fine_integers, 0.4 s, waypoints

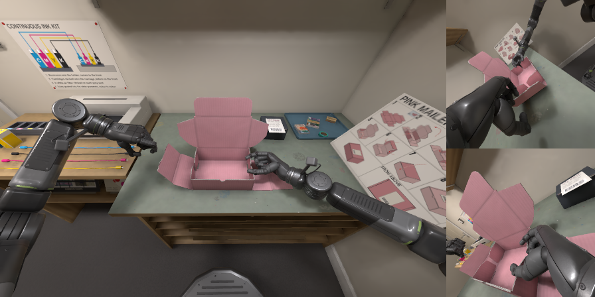R 485 -105 77, 3 98 -21, 100 -3 0, 31, tips 15 16 124, 15 80 125, 6 44 74, -10 40 66, -21 39 59. L 494 261 124, 5 -28 -96, 3 96 -28, 24, tips 17 -19 107, 17 -74 107, 6 -43 74, -10 -41 66, -21 -39 60. Base. Head -1 38. Camera 131 0 509, 71 -1 -70, -1 -100 0
48471,-10530,7677,-13803,-13469,-11234,3053,1544,1623,12385,1503,7997,12499,628,4354,7397,-967,3987,6585,-2090,3938,5925,49403,26080,12361,355,30526,-4320,2418,1651,-1945,10652,1651,-7404,10731,600,-4323,7424,-974,-4074,6566,-2120,-3948,5989,0,0,0,-144,6673

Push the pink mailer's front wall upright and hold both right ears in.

48348,-10589,6323,-13869,-13388,-11090,4362,-189,819,12220,981,9040,12398,627,4355,7407,-972,3977,6578,-2063,3942,5932,49343,29646,9895,365,31126,-4415,2477,1636,-1942,10645,1654,-7406,10727,602,-4363,7487,-976,-4033,6571,-2102,-3948,6006,40,11,2,-156,6671
